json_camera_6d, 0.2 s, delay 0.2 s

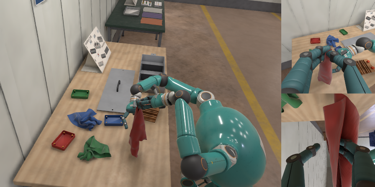R -48 183 1273, -9 87 -49, 99 11 0, 40, tips 0 -29 146, 12 28 147, -12 28 147. L -6 43 1151, -80 10 60, 49 -48 73, 0, tips 0 2 146, 12 -2 145, -12 -7 148. Base. Camera 1087, 8 -81 -58
{"right": {"position": [-0.048, 0.183, 1.273], "rotation": [-0.054, 0.486, 0.872, 0.994, 0.109, 0.000], "gripper": 0.040, "thumb": [0.000, -0.029, 0.146], "index": [0.012, 0.028, 0.147], "middle": [-0.012, 0.028, 0.147]}, "left": {"position": [-0.006, 0.043, 1.151], "rotation": [-0.359, -0.872, -0.333, 0.487, -0.480, 0.730], "gripper": 0.000, "thumb": [0.000, 0.002, 0.146], "index": [0.012, -0.002, 0.145], "middle": [-0.012, -0.007, 0.148]}, "base": [0.000, 0.000, 0.000]}

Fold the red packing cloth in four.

{"right": {"position": [-0.048, 0.199, 1.287], "rotation": [-0.054, 0.486, 0.872, 0.994, 0.109, 0.001], "gripper": 0.040, "thumb": [0.000, -0.029, 0.146], "index": [0.012, 0.028, 0.147], "middle": [-0.012, 0.028, 0.147]}, "left": {"position": [-0.006, 0.043, 1.151], "rotation": [-0.358, -0.872, -0.334, 0.487, -0.479, 0.730], "gripper": 0.000, "thumb": [0.000, -0.027, 0.126], "index": [0.012, 0.018, 0.134], "middle": [-0.012, 0.019, 0.133]}, "base": [0.000, 0.000, 0.000]}
